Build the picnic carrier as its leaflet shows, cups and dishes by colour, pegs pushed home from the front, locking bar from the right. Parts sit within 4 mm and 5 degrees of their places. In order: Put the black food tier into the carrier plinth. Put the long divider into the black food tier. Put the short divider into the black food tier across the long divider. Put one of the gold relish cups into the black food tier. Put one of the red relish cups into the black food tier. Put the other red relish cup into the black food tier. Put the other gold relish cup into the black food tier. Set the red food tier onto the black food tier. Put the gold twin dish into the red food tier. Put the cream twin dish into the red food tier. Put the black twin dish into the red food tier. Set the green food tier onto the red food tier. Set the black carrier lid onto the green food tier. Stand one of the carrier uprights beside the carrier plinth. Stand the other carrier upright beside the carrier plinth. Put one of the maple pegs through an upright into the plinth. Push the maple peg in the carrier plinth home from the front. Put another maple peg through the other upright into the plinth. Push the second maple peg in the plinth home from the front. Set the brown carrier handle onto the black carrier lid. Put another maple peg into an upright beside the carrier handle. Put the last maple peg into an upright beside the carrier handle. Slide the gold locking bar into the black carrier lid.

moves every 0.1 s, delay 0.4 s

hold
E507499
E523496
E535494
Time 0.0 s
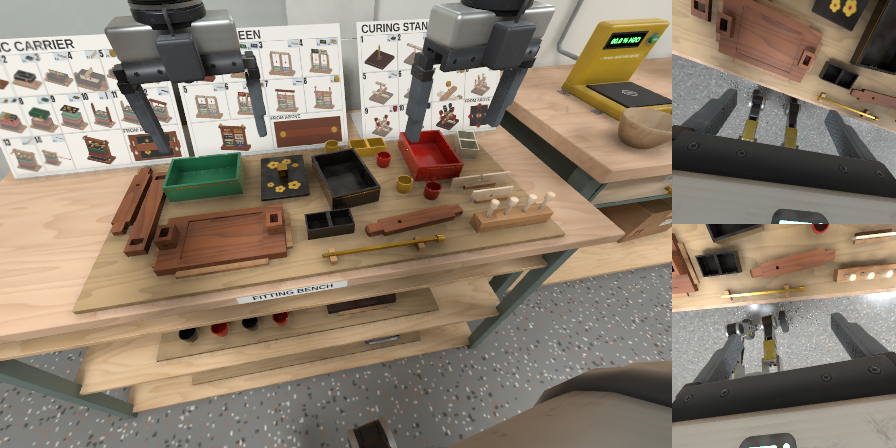C548 R540545334500600500595500531110e596480289 L463547331500600501595500532110e416505278 E482548

E533494
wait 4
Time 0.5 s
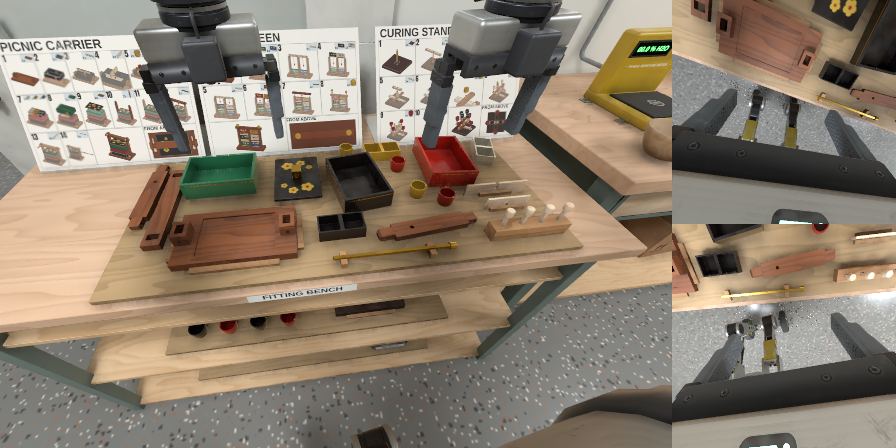C547 R548545331500600500597500524110e600481282 L471547334500600501597500525110e420505284 E486547

hold
hold
hold
hold
R502499500500501500500
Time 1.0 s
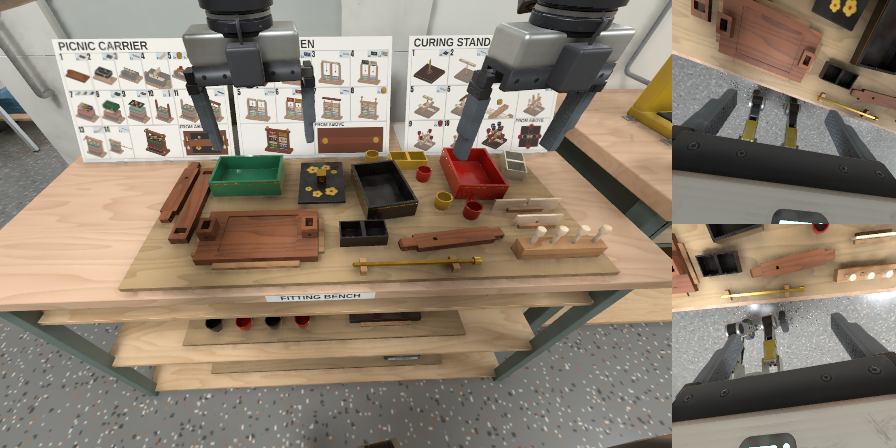C546 R555545327500600500599500517110e604481274 L478547336500600501598500518110e424505289 E490546

R505498500501502500500
R509497501501503500500
R512496500501504500500e506500492
R515495500501505501500e507500489
R518495500502506501500e509502487
R521495499502507501500e511504485
R523494498502507502500e512505484
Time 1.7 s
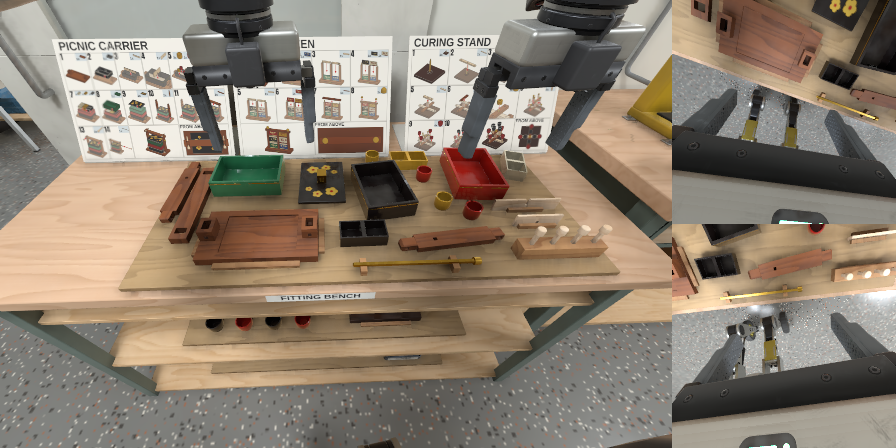C546 R557545327500600501599500514110e605481273 L478547336500600501598500518110e424505290 E490546

R524495497502508502500e514507483
R525496496501509503500e514509482
R525497495501509504500e514511481
R525499494501509504500e515514481
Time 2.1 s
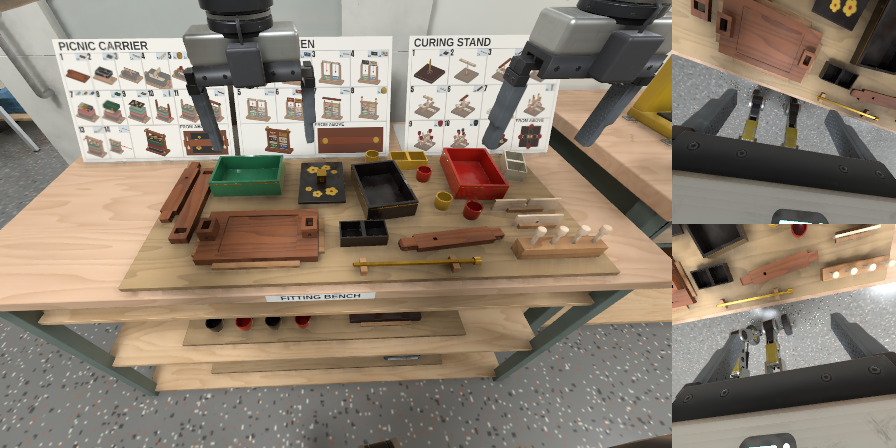C546 R566542327498600504600502504110e611483265 L478547336500600501598500518110e424505289 E490546

R524501493501509504500e515516482
R522504492500508505500e515519483
R519506492500507507500e515521484
R516508492500507507500e514524486
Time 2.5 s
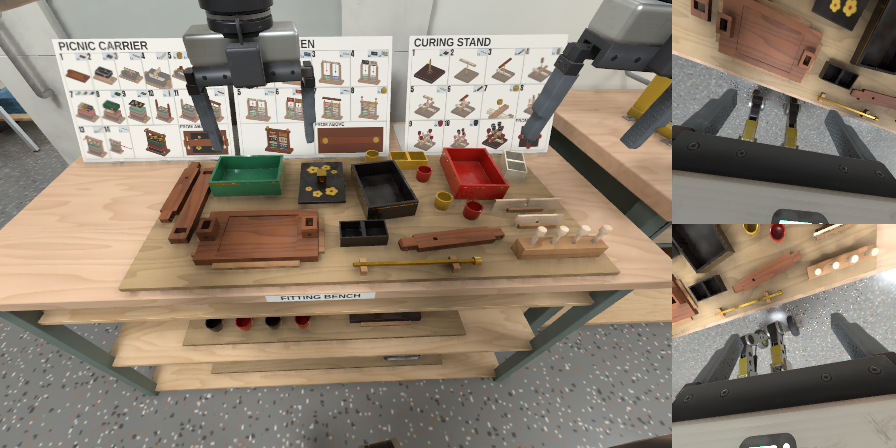C546 R577540325493600507599507491110e617488257 L478547336500600501598500518110e424505289 E490546

R512510493499506507500e512525490
R507512494498504508500e511527494
R503513496498502508500e510529497
R499514497498501507500e508529501
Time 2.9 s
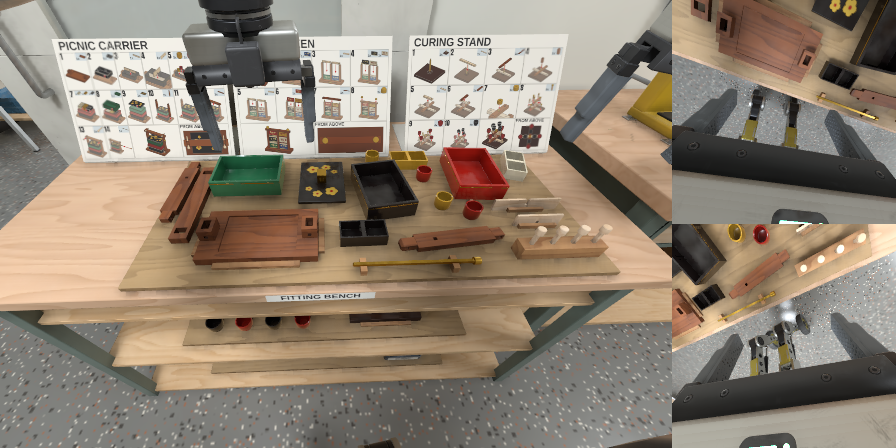C546 R586542322486599508597516480110e622495251 L478547336500600501598500518110e424505289 E490546

R494514498498500507500e506528504
R490514500498498507500e504528509
R486513502498496506500e502526514
R482511503498495505500e501524517
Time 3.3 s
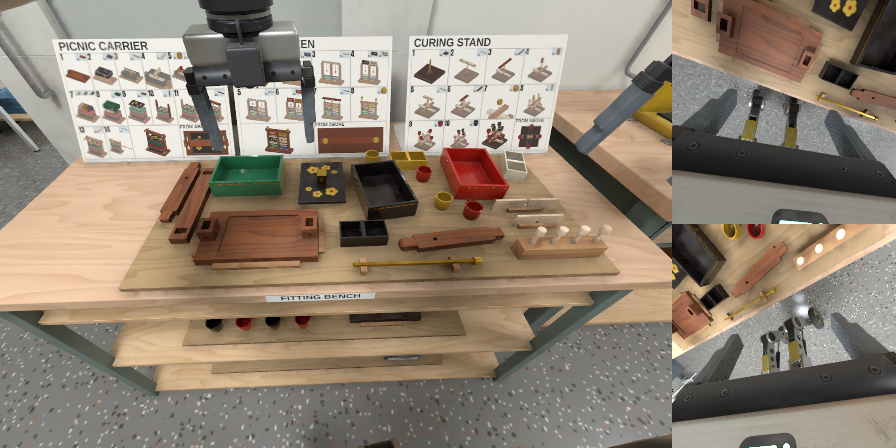C546 R589548319473596508592528473110e628510248 L478547336500600501598500518110e424505290 E490546

R480508503498494503500e499521519
R478506504498493502500e496518522
R477504505499492501500e495515524
R477502506499492500500e493509524 Le499499499
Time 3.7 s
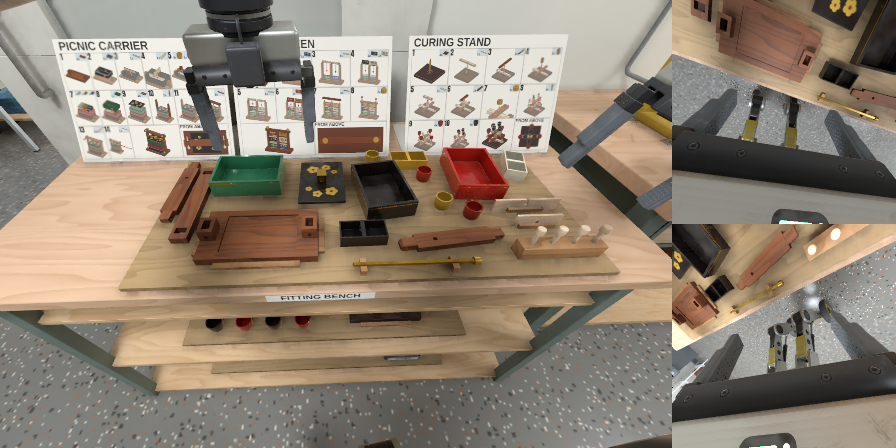C546 R585553319464593504590535475110e629519251 L478547336500600501598500518110e424505290 E490546

R476500505500492498500e493505524
R476497505500491497500e490500526 Le500500499
R478496505501491496500e491497525
R481495505502492494500e490494523 Le500501500
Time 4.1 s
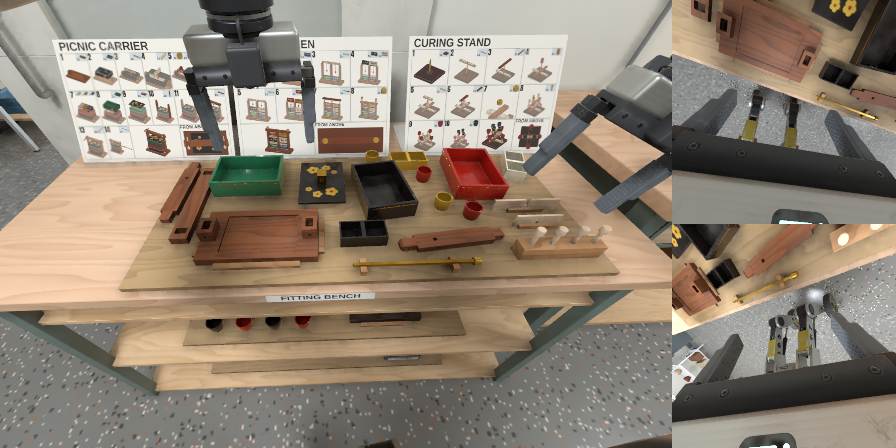C546 R576556321461592498591538484110e628528261 L478548336500600501598500518110e424506290 E490546

R483494504502492493500e489490521 Le500500500
R485493504502493493500e489489519
R488493503502494493500e490486515
R490492503502495492500e490485514
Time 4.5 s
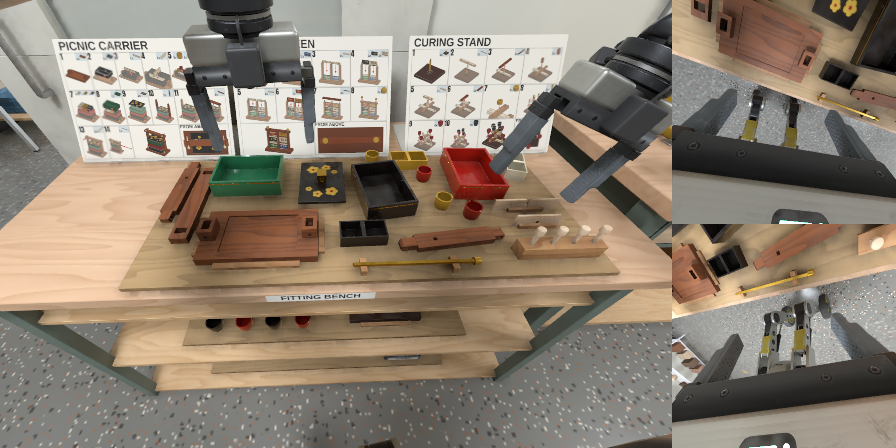C546 R566555323466594493594534496110e624528272 L478547336500600501598500518110e424505289 E490546

R491491503503495492500e490486513
R493492502503496493500e491485510
R495493502503497493500e492486508
R497493502503497493500e492487507
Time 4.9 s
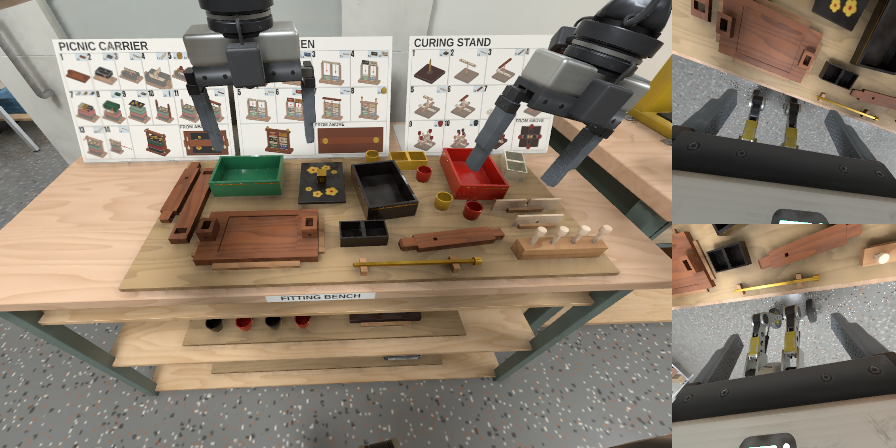C546 R559552325479597493597522508110e618521282 L478547336500600501598500518110e424505289 E490546

R498493502502498494500e493489506
R498494502502499495500e494488504
R499495502502499495500
R499496501502499496500
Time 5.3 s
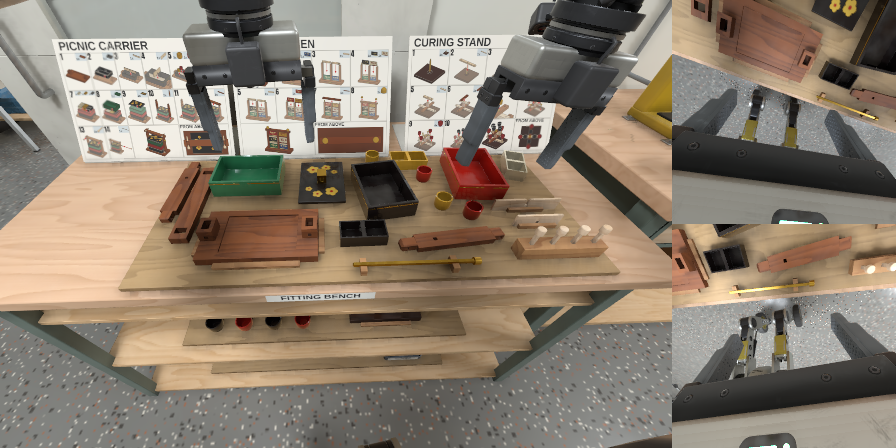C546 R556549326490599496598510514110e614515286 L478547336500600501598500518110e424505289 E490546

R500497500501499498500
R500498500
hold
hold
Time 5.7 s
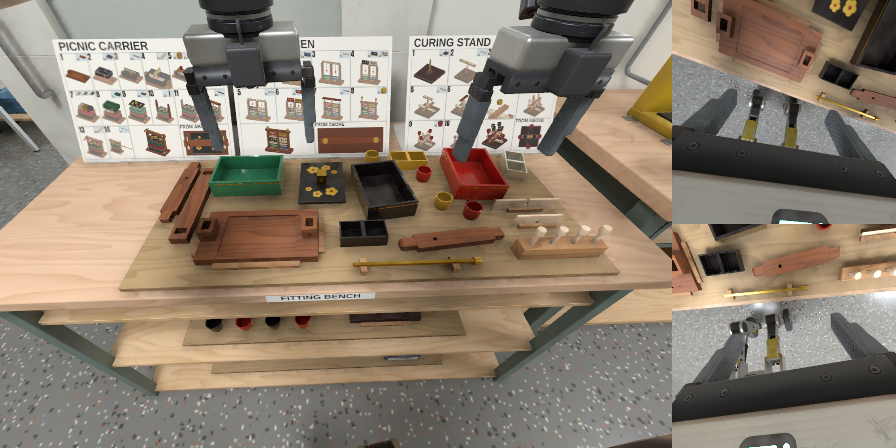C546 R555546327499600499599501517110e612511287 L478547336500600501598500518110e424505289 E490546

hold
B500500492
R500500500500500499500 B500500478
R501500500 L501500500 B500500462
R502500500 L502500500 B500500449
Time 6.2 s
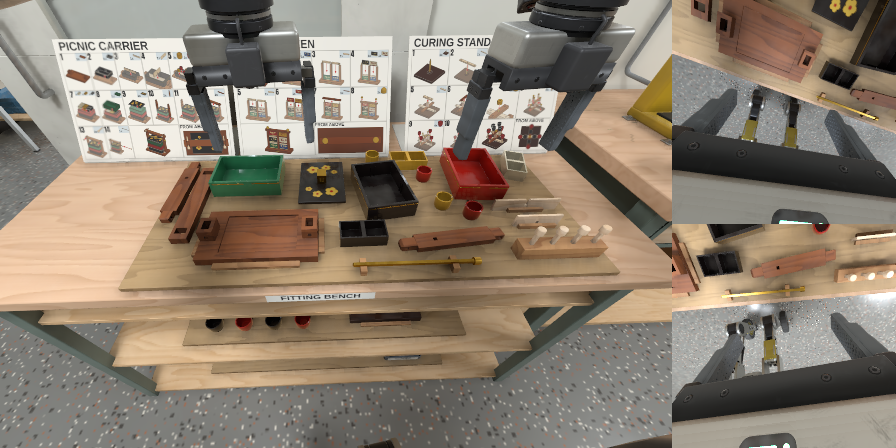C546 R555545327500600500599500517110e612511288 L478547336500600501598500518110e424505289 E490546

B500500439
R501500499 B500500434
B500500433
B500500437
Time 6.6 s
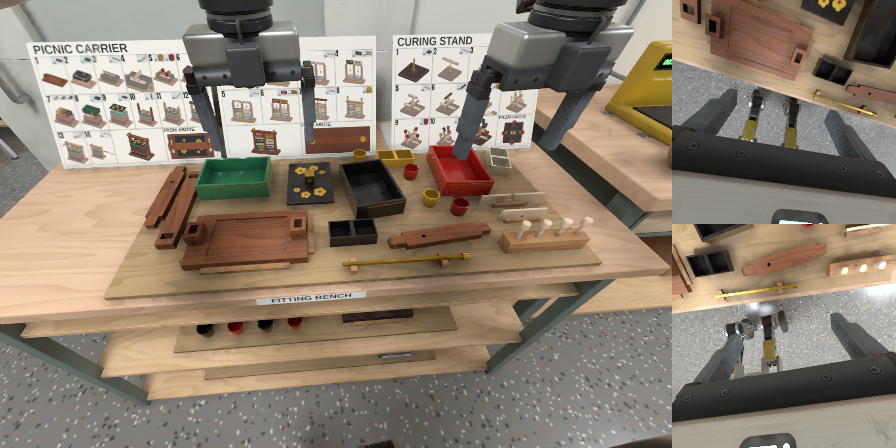C546 R555545327501600500599499517110e612511288 L478547336500600501598500518110e424505289 E490546

B500500445
B500500457
B500500471
R499500501 L499500500 B501500487
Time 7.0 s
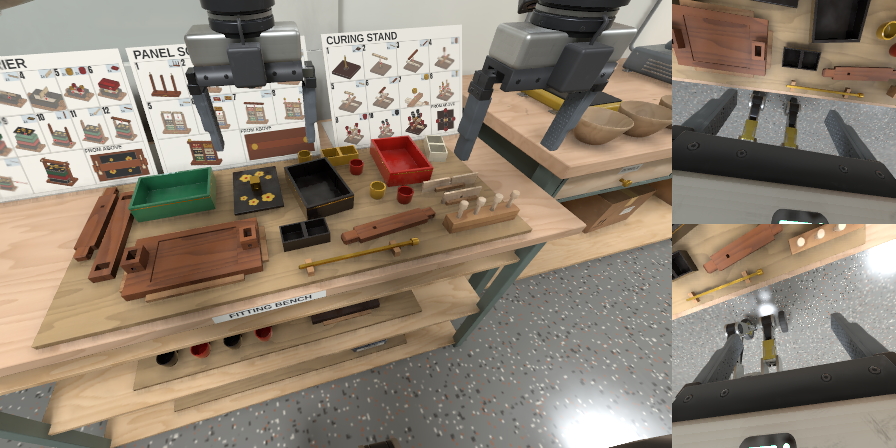C546 R556545327500600500599500517110e612511287 L478547336500600501598500518110e424505289 E490546

R498500501 L498500500 B508500498
R498500501500500500500 B522500502
R499501502 B538500501
B548500500
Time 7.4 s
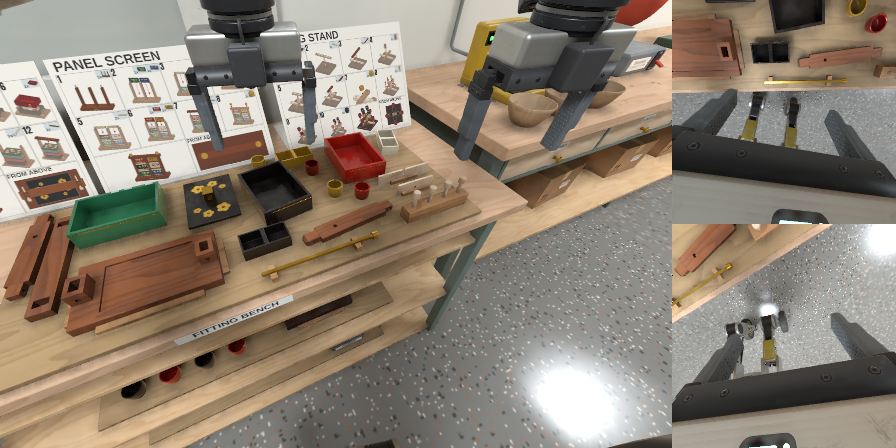C546 R555545327500600500599500517110e612511288 L478547336500600501598500518110e424505290 E490546

B550500500
B544500500
B532500500
B516500500
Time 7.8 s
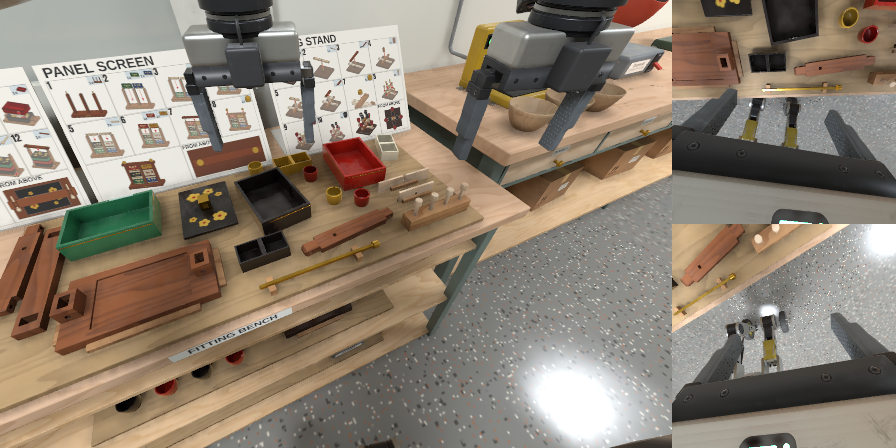C546 R555545327500600500599500517110e612511288 L478547336500600501598500518110e424505290 E490546

B503500505
B498500516
B498500530
B500500544
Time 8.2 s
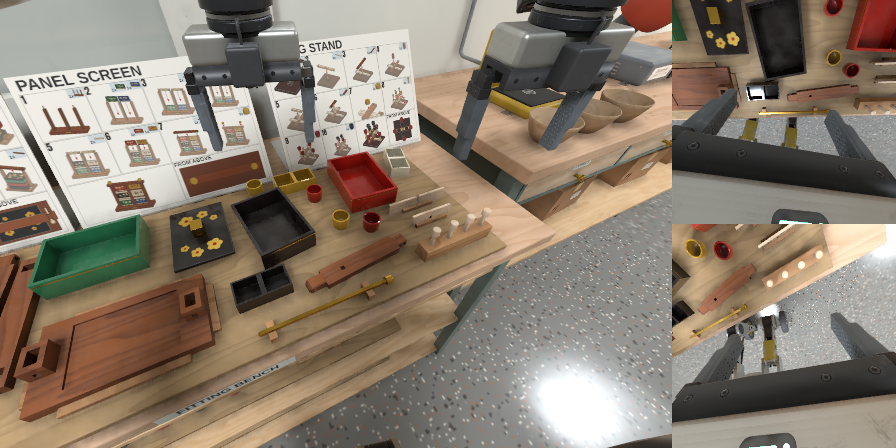C546 R555546327500600500599500517110e612511287 L478548336500600500598500518110e424505289 E490546

R499500501 B500500555
R499500500 L499500500 B500500564
R499500500 L499500499 B501500570
R499500500 B501500572
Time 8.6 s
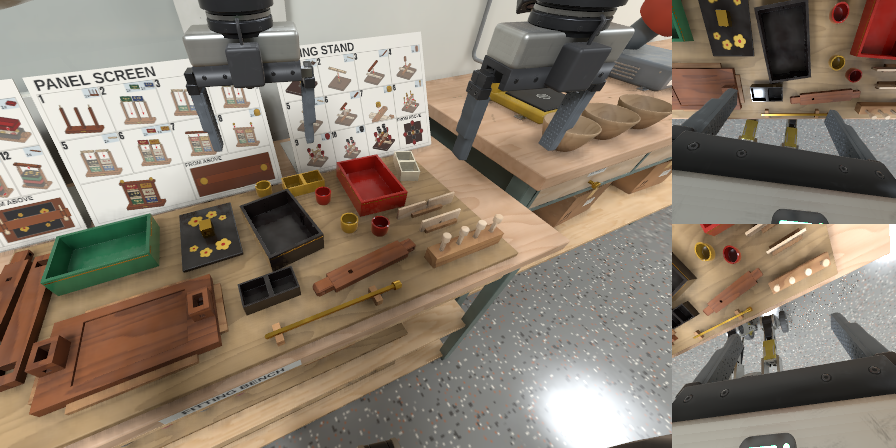C546 R555545327500600500599500517110e612511288 L478547336500600501598500518110e424505289 E490546

L499500500 B500500571
B500500568
B500500562
L501500501 B500500553
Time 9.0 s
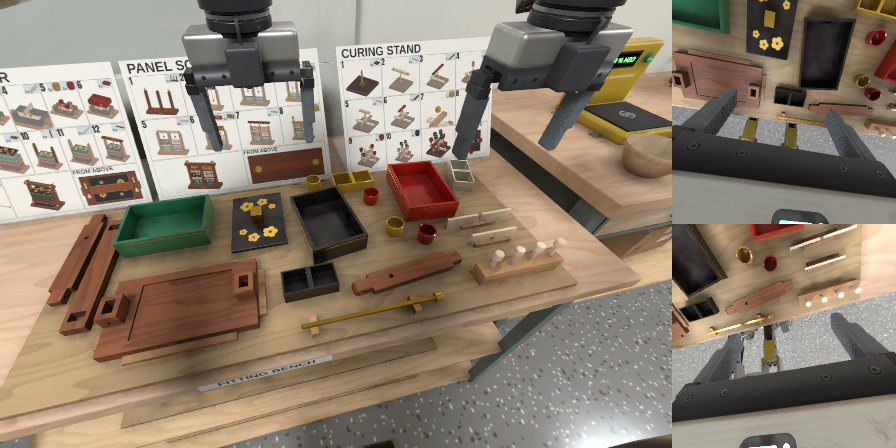C546 R555545327500600500599500517110e612511288 L478547336500600501598500518110e424505289 E490546

B500500541
B500500527
R501500500 L501500500 B500500513
R502500499 L502500500
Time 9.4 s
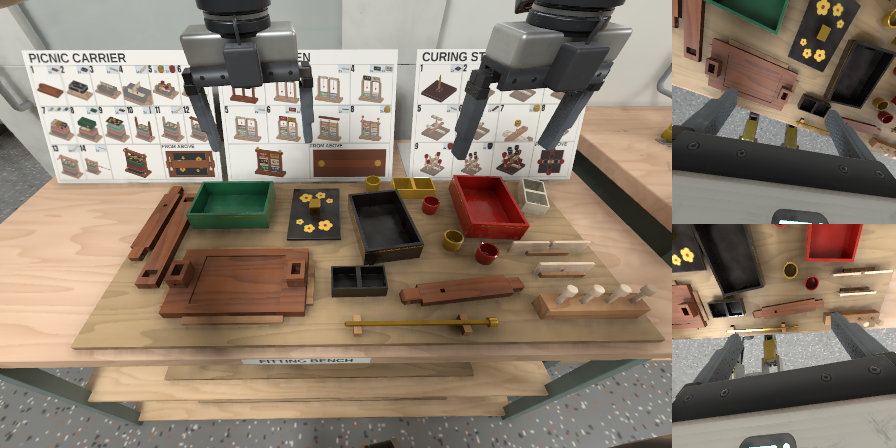C546 R555545327500600500599500517110e612511288 L478547335500600501598500518110e424505289 E490546

hold
hold
hold
R500502501500504500500 L494501498
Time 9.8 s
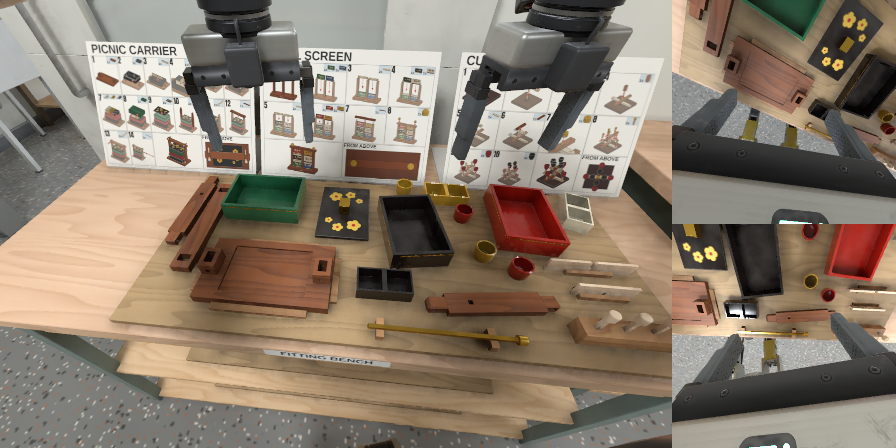C546 R555545327500600500599500517110e612511288 L478547336500600501598500518110e424505289 E490546

R500504501500508500500 L486503496
R499507502500515500500 L473507492
R499510504500522500500 L461509488
R499513505500528500500 L452511486
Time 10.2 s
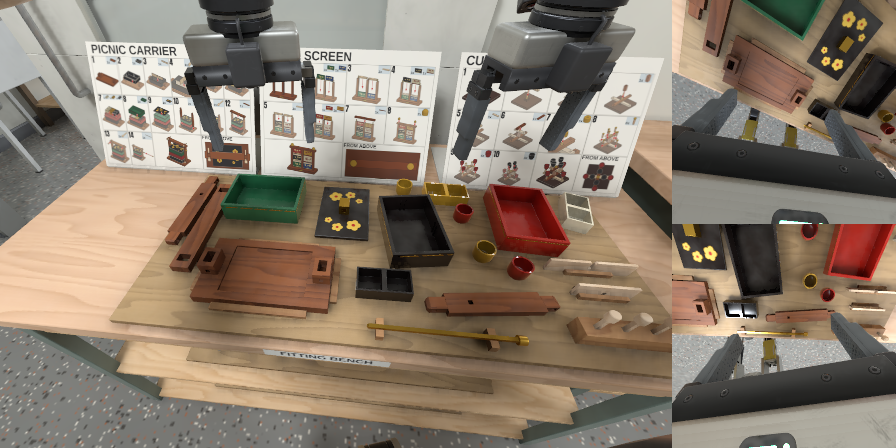C546 R555545327500600500599500517110e612511288 L478547336500600501598500518110e424505289 E490546

R499515505500532500460 L446513484499500500460
R499515505500533500460 L444513483499500500460
R499515505500533500460e500500500 L444513483500500500460
R499515505501532500460 L444513483500500500460
